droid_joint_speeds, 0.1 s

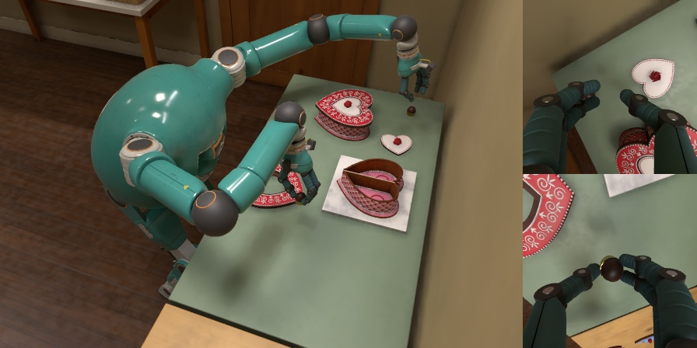R joints 129 58 -70 114 -82 102 -84, 469 -97 935, 19 -12 -97, 96 -17 21, 22, tips 0 -20 146, 12 19 147, -12 20 146. L joints 111 80 -56 73 -100 94 -97, 659 424 960, 33 11 -94, -40 -88 -24, 24, tips 0 21 146, 12 -20 147, -12 -20 147. Torso joints 329. Base. Camera 712 -836 1838, -30 62 -73, 91 41 -2

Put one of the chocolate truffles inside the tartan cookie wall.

[0.00, 0.01, 0.00, 0.00, 0.00, 0.00, 0.00, 0.95, 0.000, 0.000, 0.000, 0.000, 0.000, 0.000, 0.000, 0.000, 0.000, 0.03, -0.02, -0.02, 0.00, -0.03, 0.03, 0.01, 0.81, 0.000, 0.000, 0.000, 0.000, 0.000, 0.000, 0.000, 0.000, 0.000, 0.000, 0.058, 0.009, 0.21]
